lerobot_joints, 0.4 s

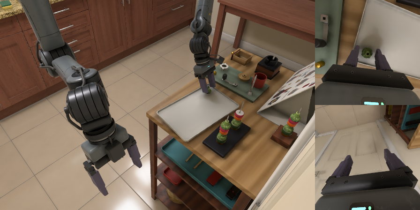R joints -4 -3 8 115 16 -91 -25, 456 -309 233, 34 0 -94, 0 100 0, 94. L joints 2 61 -71 104 8 -41 -103, 282 320 34, 42 1 -91, 2 -100 0, 47. Torso joints 770. Base. Camera 725 -443 760, -51 49 -71, 69 72 0
{"right_j1.pos": -3.9, "right_j2.pos": -3.3, "right_j3.pos": 8.4, "right_j4.pos": 115.1, "right_j5.pos": 16.2, "right_j6.pos": -91.5, "right_j7.pos": -25.2, "right_grip.pos": 100, "left_j1.pos": 2.2, "left_j2.pos": 61.3, "left_j3.pos": -71.1, "left_j4.pos": 104.0, "left_j5.pos": 8.1, "left_j6.pos": -40.5, "left_j7.pos": -103.4, "left_grip.pos": 50, "t1.pos": 769.9, "forward.pos": 0.0, "left.pos": 0.0, "turn_left.pos": 0.0}

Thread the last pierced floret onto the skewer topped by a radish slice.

{"right_j1.pos": -3.9, "right_j2.pos": -3.3, "right_j3.pos": 8.4, "right_j4.pos": 115.1, "right_j5.pos": 16.2, "right_j6.pos": -91.5, "right_j7.pos": -25.2, "right_grip.pos": 100, "left_j1.pos": 2.2, "left_j2.pos": 60.0, "left_j3.pos": -71.3, "left_j4.pos": 101.9, "left_j5.pos": 8.6, "left_j6.pos": -39.7, "left_j7.pos": -103.9, "left_grip.pos": 31, "t1.pos": 769.9, "forward.pos": 0.0, "left.pos": 0.2, "turn_left.pos": 0.0}
